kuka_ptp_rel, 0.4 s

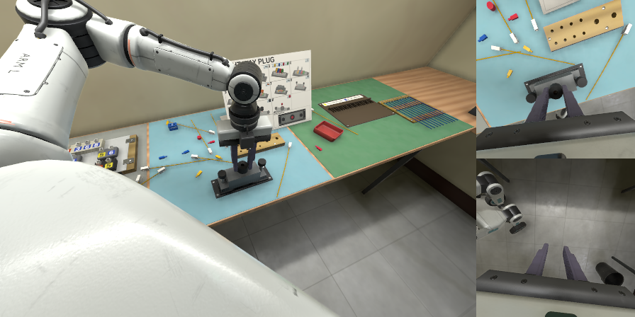R joints 99 86 -88 115 -85 100 -19, 360 -421 146, 0 0 -100, 74 -67 0, 38. L joints 111 45 -114 116 99 -76 108, 404 188 88, 0 0 -100, 66 -75 0, 34. Torso joints 282. Base. Head 31 50. Camera 136 40 485, 55 34 -76, 52 -85 0

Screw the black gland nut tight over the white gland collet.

R: PTP_REL {A1 -0.19, A2 0.06, A3 -0.15, A4 0.09, A5 -0.16, A6 -0.30, A7 0.00}
L: PTP_REL {A1 -2.42, A2 0.76, A3 2.50, A4 -0.04, A5 -1.23, A6 -1.33, A7 -44.74}
L: GRIP(24.6)
SET_torso({t1 1.9})
